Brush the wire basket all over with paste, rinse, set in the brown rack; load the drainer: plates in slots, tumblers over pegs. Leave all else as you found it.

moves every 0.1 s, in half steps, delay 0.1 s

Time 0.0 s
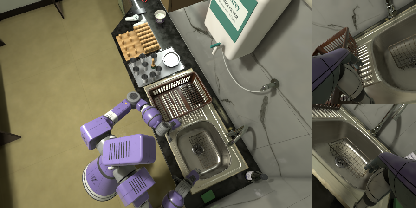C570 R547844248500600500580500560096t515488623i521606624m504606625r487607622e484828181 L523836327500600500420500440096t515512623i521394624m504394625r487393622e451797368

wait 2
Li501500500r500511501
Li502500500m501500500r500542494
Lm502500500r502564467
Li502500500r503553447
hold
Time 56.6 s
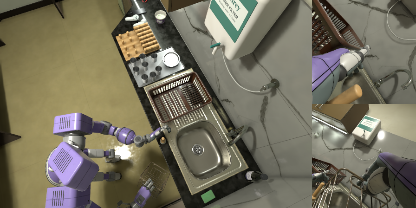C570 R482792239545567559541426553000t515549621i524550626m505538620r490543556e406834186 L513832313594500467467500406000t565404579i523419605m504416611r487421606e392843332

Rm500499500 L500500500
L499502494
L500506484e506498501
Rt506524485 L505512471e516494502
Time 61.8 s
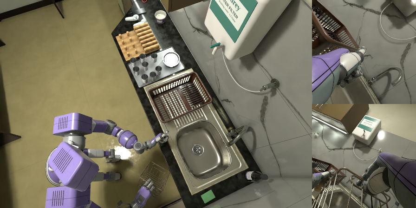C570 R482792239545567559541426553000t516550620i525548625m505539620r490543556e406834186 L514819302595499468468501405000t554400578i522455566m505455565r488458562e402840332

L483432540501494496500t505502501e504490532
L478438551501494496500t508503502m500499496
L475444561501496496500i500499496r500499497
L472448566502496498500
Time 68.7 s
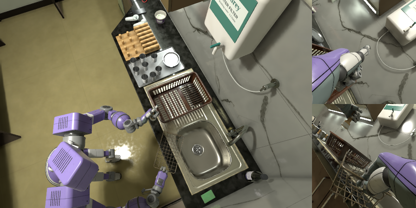C570 R501845259526578557531437571000t517551620i525548625m505540619r490543556e416830188 L500787336597494477477505403000t565405580i522460559m505461558r488463551e396832357

R500500500500500500500t500499500i500501500m500501500
R500498500
R500498500t500498500i499500500m501503500
Rt501498500i501504501m500504501
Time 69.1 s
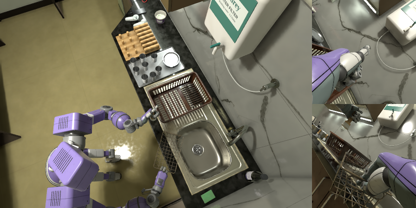C570 R501845259527578557531437571000t516549620i525550626m505540619r490543556e415830188 L500787336597494477477505403000t565405580i522460559m505461558r488463551e396832357

R500498498t500492501i500505500m501510503r500499502
R500496498t499479503i499513500m501515504r500499505
R500494498t499466503i500518500m501526507r500499505
R498494498t498466504i501522500m500530507r500499505
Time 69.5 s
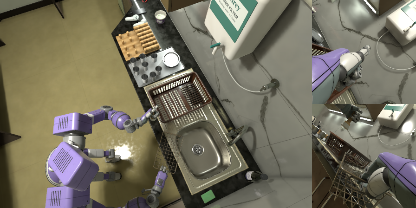C570 R501844258526578557531437571006t516535622i525560627m506553622r490542560e415830187 L500787336597494477477505403000t565405580i522460559m505461558r488463551e396832357

R498496496t498475502i500516500m500521504r500499505
R500498496t498482501i499510499m500513501r500499504
R500498496t499487501r500499504
R498498496t499488501i499501499r500499502
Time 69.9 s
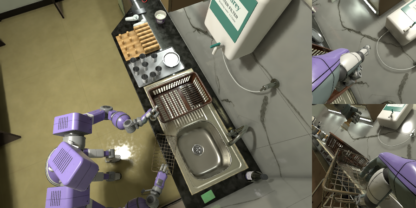C570 R501843258526578557531437571047t515514624i525577626m506576625r490541565e415829187 L500787336597494477477505403000t565405580i522460559m505461558r488463551e396832357

R498496496
R497494494
R494484487
R491476479t499494500
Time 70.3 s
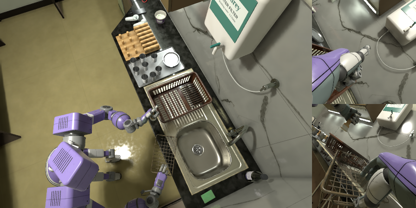C570 R500841256526578557531437571052t515509624i524577625m506577625r490540566e415829185 L500788336597494477477505403000t565405580i522460559m505461558r488463551e396832357

R489466473t499496500
R486464471t499500500
R489466475t500505500
R492476485t500508500
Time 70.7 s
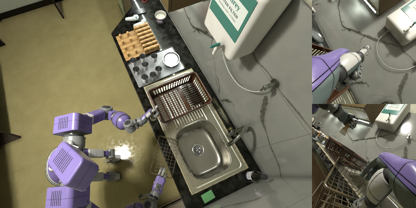C570 R497834250526578557532437571055t514507624i524577625m506577625r490540566e413826179 L500787336597494477477505403000t565405580i522460559m505461558r488463551e396832357

R497488492t500508500
Rt500507500
hold
hold
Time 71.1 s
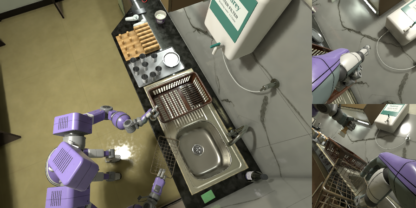C570 R497833249526578557532437571046t515516624i524577625m506577625r490540566e412825178 L500787336597494477477505403000t565405580i522460559m505461558r488463551e396832357

hold
Rt500497500i499504501m500502500r500500501
Rt500489501i499514501m500509501r500498513
Rt500479500i498520501m499520501r499511539
Rt500476499i498524498m498524501r497547554
Rt500481498m498521499r498565542
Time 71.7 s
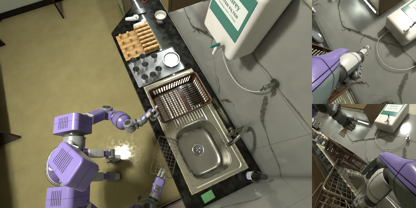C570 R497833249526578557531437571074t515502625i523594627m506590627r489541592e412825178 L500787336597494477477505403000t565405580i522460559m505461558r488463551e396832357

Rr499550518
Rr500529500
Rr500511498
R500498500t500507501i500497501m500498500r500501499
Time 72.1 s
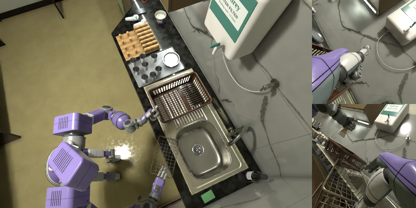C570 R497833249526578557531437571096t515488623i521605624m504606625r488602623e412825178 L500787336597494477477505403000t565405580i522460559m505461558r488463551e396832357

R500488496503504506500t500509501i500492501m500492500r500495499
R499476490503506512500t500509501i500490501m500489500r500491500
R498462486504508520500i500495500m500495500r500496500
R498454484507512527500t500501500m500501500r500497500
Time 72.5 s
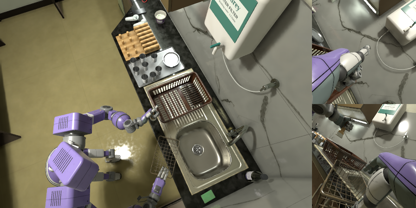C570 R497829248523578558537438569084t515497624i521596626m504597625r488598622e413823176 L500787336597494477477505403000t565405580i522460559m505461558r488463551e396832357

R499464488510516531500t500501500i500499500m500499500
R501482492510516531500m500497500
R503490494510518533500
R501494494508518533500
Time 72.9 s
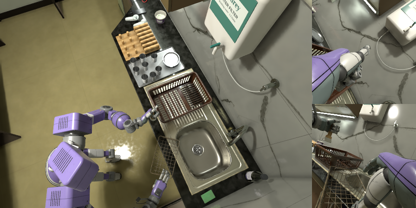C570 R496823246512578561558445560082t515498624i521595626m504596625r488596622e414819172 L500787336597494477477505403000t565405580i522460559m505461558r488463551e396832357

R501496494508520531500
R501498494508520531500
R501500494508522531500
R501498494508522531500
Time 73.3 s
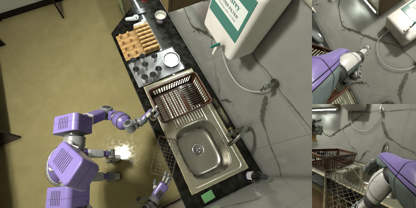C570 R496822245502576565578458546081t515499624i521595626m504595625r488596622e413817170 L500787336597494477477505403000t565405580i522460559m505461558r488463551e396832357

R501498492508522529500
R499500492508524529500
R499500492505524528500
R499500492505524528500
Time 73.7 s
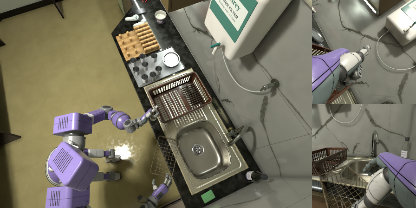C570 R496822243498572569592475529081t515499624i521595626m504595625r488596622e413815168 L500787336597494477477505403000t565405580i522460559m505461558r488463551e396832357

R499500494506524530500
R499502492506526530500
R501502492505526528500
R501504492503526526500
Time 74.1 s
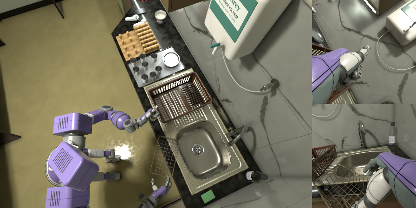C570 R496822242496569573599495511081t515499624i521595626m504595625r488596622e413814167 L500787336597494477477505403000t565405580i522460559m505461558r488463551e396832357

R499502492503526526500
R497502492503528528500
R499504492503528526500
R499506492503526526500
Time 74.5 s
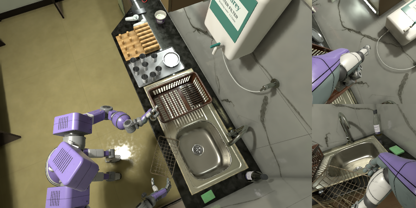C570 R496822240497566575598515490081t515499624i521595626m504595625r488596622e413813167 L500787336597494477477505403000t565405580i522460559m505461558r488463551e396832357

R499506492501526526500
R497506494501528526500
R497508494501528526500e513494504
R498510496501530526500
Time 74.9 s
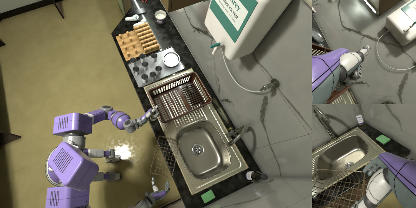C570 R496824239501564577590533471081t515499624i521595626m504595625r488596622e416813168 L500787336597494477477505403000t565405580i522460559m505461558r488463551e396832357

R499508494501530524500
R498510496501528524500
R498512496499528524500
R498512498499530524500
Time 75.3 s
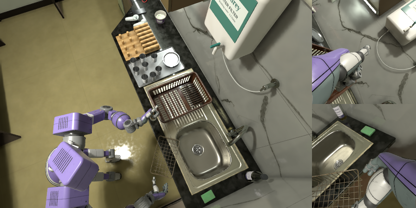C570 R495826237505564576574549454081t515499624i521595626m504595625r488596622e419813170 L500787336597494477477505403000t565405580i522460559m505461558r488463551e396832357

R498512500499530524500
R498514500499528524500
R498516500501528524500
R500516502501530522500
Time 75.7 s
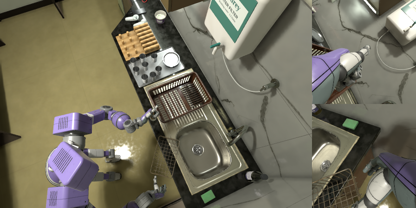C570 R495829237510566575552561439081t515499624i521595626m504595625r488596622e423814175 L500787336597494477477505403000t565405580i522460559m505461558r488463551e396832357

R499520504499530524500
R499520506497530525500
R499522508499530522500e521498522
R497524510499530522500e522490513
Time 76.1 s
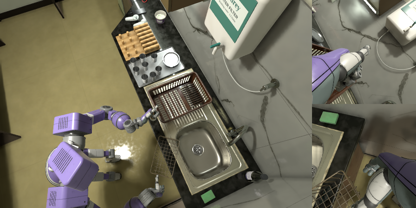C570 R495833238515568571525567430081t515499624i521595626m504595625r488596622e428814180 L500787336597494477477505403000t565405580i522460559m505461558r488463551e396832357

R497526512499530522500e520494518
R500528516499530522500
R500532520498528520500
R501536526498524518500
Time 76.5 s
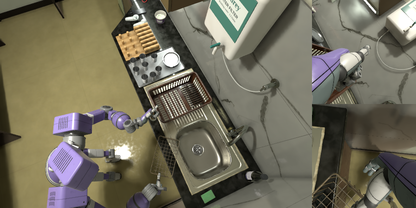C570 R495839241519572567497569427081t515499624i521595626m504595625r488596622e432815186 L500787336597494477477505403000t565405580i522460559m505461558r488463551e396832357

R504542532499518512500
R511546537499510506500
R513550541
R513548541
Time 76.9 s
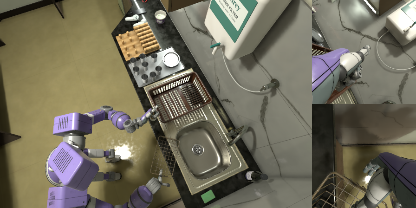C570 R496848248521574564484567428081t515499624i521595626m504595625r488596622e434818194 L500787336597494477477505403000t565405580i522460559m505461558r488463551e396832357

R511544537
R510536533
R507524521
R503514512
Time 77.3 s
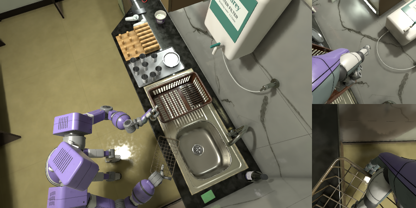C570 R499857256521574564484567428081t515499624i521595626m504595625r488596622e435820200 L500787336597494477477505403000t565405580i522460559m505461558r488463551e396832357

hold
R500502502
R500500500
hold
Rt500503500i500498500m500497500r500497500
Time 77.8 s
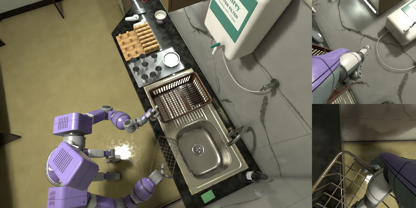C570 R499858257521574564484567428080t515499624i521595626m504595625r488596622e435820201 L500787336597494477477505403000t565405580i522460559m505461558r488463551e396832357

Rt500506500i500496500m500495500r500495500
Ri500496500r500495500
Rt500505500i500496500m500495500r500495500
Rt500505500i500496500m500495500r500495500
Rt500505500i500496500m500495500r500495500
Rt500505500i500496500m500495500r500495500
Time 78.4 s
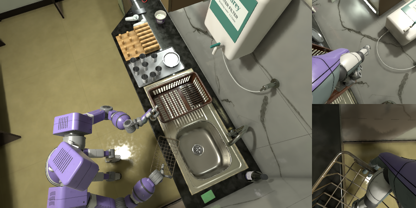C570 R499858257521574564484567428066t515506624i521589626m504588625r488588622e434820201 L500787336597494477477505403000t565405580i522460559m505461558r488463551e396832357

Rt500505500i500496500m500495500r500495500
Rt500505500i500495500m500495500r500495500
Rt500504500i500495500m500495500r500495500
Rt500504500i500495500m500495500r500495500
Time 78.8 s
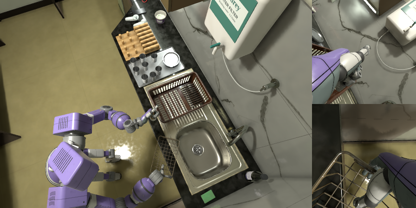C570 R499858257521574564484567428055t515512624i521583626m504582626r488582622e435820201 L500787336597494477477505403000t565405580i522460559m505461558r488463551e396832357

Rt500504500i500495500m500495500r500495500
Rt500504500i500495500m500495500r500495500
Rt500504500i500495500m500495500r500495500
Rt500504500i500495500m500495500r500495500
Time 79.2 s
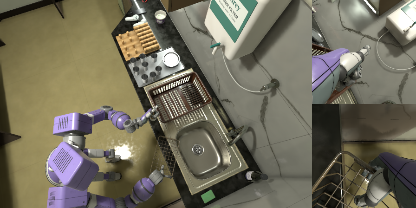C570 R499858257521574564484567428045t515517624i521577626m504576626r488576622e435820201 L500787336597494477477505403000t565405580i522460559m505461558r488463551e396832357

Rt500504500i500494500m500495500r500495500
Rt500504500i500494500m500495500r500495500
Rt500504500i500500499m500495500r500495500
Rt500504500i500502500m500495500r500495500
